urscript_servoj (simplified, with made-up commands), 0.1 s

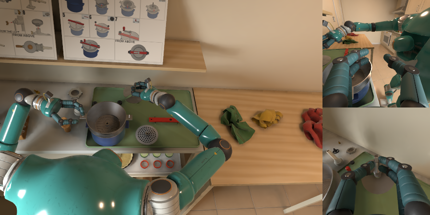R joints 70 56 -57 103 -113 28 -76, 587 -20 175, 54 73 -42, 80 -60 -2, 6, tips 0 -11 146, 12 12 147, -12 12 146. L joints 20 36 16 124 -55 84 -133, 305 150 246, -11 -99 -7, -99 10 4, 34, tips 0 26 146, 12 -25 147, -12 -25 147. Torso joints 474. Base. Camera -162 -180 1033, 61 1 -79, 18 -98 13
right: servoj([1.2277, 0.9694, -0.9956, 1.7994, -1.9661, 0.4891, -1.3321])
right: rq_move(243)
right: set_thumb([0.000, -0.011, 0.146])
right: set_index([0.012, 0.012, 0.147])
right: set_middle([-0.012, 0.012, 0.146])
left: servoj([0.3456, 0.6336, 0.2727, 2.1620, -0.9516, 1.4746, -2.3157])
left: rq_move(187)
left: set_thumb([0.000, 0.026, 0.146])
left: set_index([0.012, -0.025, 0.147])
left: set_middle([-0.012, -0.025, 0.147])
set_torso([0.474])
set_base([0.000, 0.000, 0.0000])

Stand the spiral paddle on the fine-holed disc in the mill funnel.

right: servoj([1.2698, 1.0112, -0.9740, 1.9208, -1.9553, 0.5488, -1.2645])
right: rq_move(255)
right: set_thumb([0.000, -0.002, 0.142])
right: set_index([0.012, 0.003, 0.144])
right: set_middle([-0.012, 0.006, 0.144])
left: servoj([0.3419, 0.6316, 0.2698, 2.1588, -0.9537, 1.4763, -2.3185])
left: rq_move(188)
set_torso([0.475])
set_base([0.000, 0.000, -0.0001])
